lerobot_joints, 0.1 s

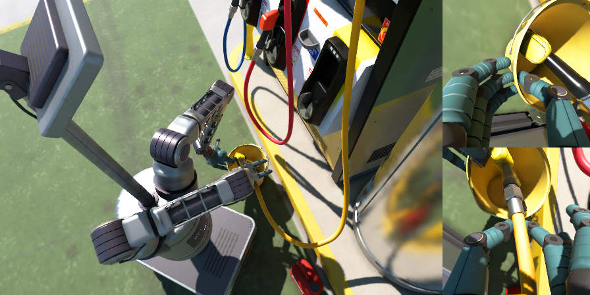R joints -48 112 14 82 26 -18 -30, 174 495 359, -5 41 -91, 68 68 27, 0, tips 0 -11 230, 37 124 232, 0 11 235, -37 124 232. L joints 91 90 -18 97 139 54 -38, -32 560 248, 28 23 -93, 93 16 32, 1, tips 0 15 231, 37 -24 234, 0 -15 234, -37 -5 231. Torso joints 26. Camera 612 -152 2184, -33 36 -87, 89 43 -16
{"right_j1.pos": -47.6, "right_j2.pos": 112.4, "right_j3.pos": 13.9, "right_j4.pos": 82.1, "right_j5.pos": 25.7, "right_j6.pos": -17.9, "right_j7.pos": -30.2, "right_grip.pos": 0, "right_thumb_x.pos": 0.0, "right_thumb_y.pos": -11.1, "right_thumb_z.pos": 230.1, "right_index_x.pos": 36.8, "right_index_y.pos": 123.9, "right_index_z.pos": 232.0, "right_middle_x.pos": 0.0, "right_middle_y.pos": 10.7, "right_middle_z.pos": 235.3, "right_ring_x.pos": -36.8, "right_ring_y.pos": 123.6, "right_ring_z.pos": 232.2, "left_j1.pos": 91.0, "left_j2.pos": 90.0, "left_j3.pos": -18.2, "left_j4.pos": 96.8, "left_j5.pos": 139.4, "left_j6.pos": 53.6, "left_j7.pos": -38.3, "left_grip.pos": 1, "left_thumb_x.pos": 0.0, "left_thumb_y.pos": 14.8, "left_thumb_z.pos": 231.4, "left_index_x.pos": 36.8, "left_index_y.pos": -24.1, "left_index_z.pos": 233.5, "left_middle_x.pos": 0.0, "left_middle_y.pos": -14.8, "left_middle_z.pos": 233.7, "left_ring_x.pos": -36.8, "left_ring_y.pos": -4.7, "left_ring_z.pos": 230.6, "t1.pos": 25.9}

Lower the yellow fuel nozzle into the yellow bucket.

{"right_j1.pos": -46.1, "right_j2.pos": 114.0, "right_j3.pos": 14.6, "right_j4.pos": 82.3, "right_j5.pos": 23.7, "right_j6.pos": -19.6, "right_j7.pos": -30.1, "right_grip.pos": 0, "right_thumb_x.pos": 0.0, "right_thumb_y.pos": 8.0, "right_thumb_z.pos": 220.4, "right_index_x.pos": 36.9, "right_index_y.pos": 123.9, "right_index_z.pos": 231.9, "right_middle_x.pos": 0.0, "right_middle_y.pos": -26.5, "right_middle_z.pos": 214.6, "right_ring_x.pos": -36.9, "right_ring_y.pos": 124.0, "right_ring_z.pos": 232.0, "left_j1.pos": 91.0, "left_j2.pos": 90.1, "left_j3.pos": -18.3, "left_j4.pos": 96.7, "left_j5.pos": 139.0, "left_j6.pos": 53.9, "left_j7.pos": -38.5, "left_grip.pos": 0, "left_thumb_x.pos": 0.0, "left_thumb_y.pos": 5.2, "left_thumb_z.pos": 227.3, "left_index_x.pos": 36.9, "left_index_y.pos": -18.8, "left_index_z.pos": 232.1, "left_middle_x.pos": 0.0, "left_middle_y.pos": -4.5, "left_middle_z.pos": 229.3, "left_ring_x.pos": -36.9, "left_ring_y.pos": -4.7, "left_ring_z.pos": 231.6, "t1.pos": 26.1}
